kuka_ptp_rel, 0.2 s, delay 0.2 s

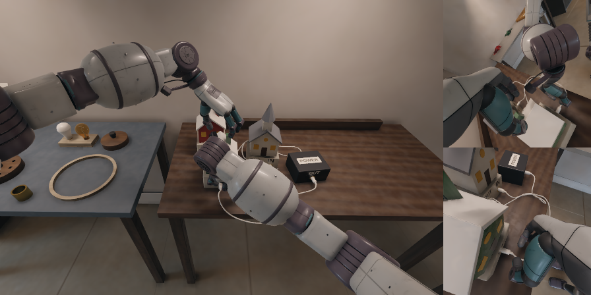R joints 48 20 -49 102 23 -115 152, 654 -42 65, 32 37 -88, -11 -90 -42, 15, tips 24 33 133, 26 83 135, 9 55 91. L joints 97 25 -87 76 119 -69 -79, 736 -48 279, 18 -10 -98, 50 87 0, 63, tips 21 -16 153, 30 -100 155, 6 -99 154. Torso joints 552. Base. Camera 134 -6 702, 76 -6 -64, -8 -100 0

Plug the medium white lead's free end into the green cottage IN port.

R: PTP_REL {A1 2.17, A2 1.46, A3 -2.38, A4 1.26, A5 3.03, A6 0.19, A7 2.65}
R: GRIP(13.7)
L: PTP_REL {A1 0.08, A2 0.01, A3 0.03, A4 0.05, A5 -0.02, A6 -0.01, A7 0.05}
